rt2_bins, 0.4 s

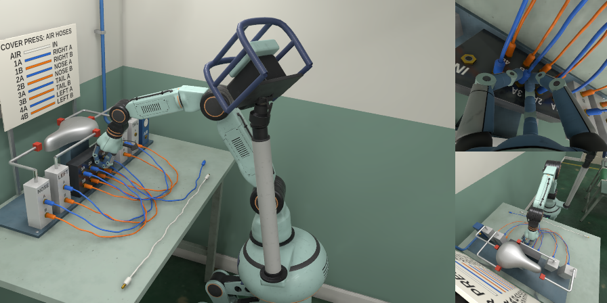R 610 49 110, 36 0 -93, -1 100 -1, 6, tips 0 -24 145, 3 0 145, -6 1 147. Base. Camera -205 1296 919, 23 -87 -44, -95 -30 10

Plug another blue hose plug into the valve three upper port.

0 128 128 128 128 128 128 217 128 94 137 156 144 151 101 144 152 128 128 128
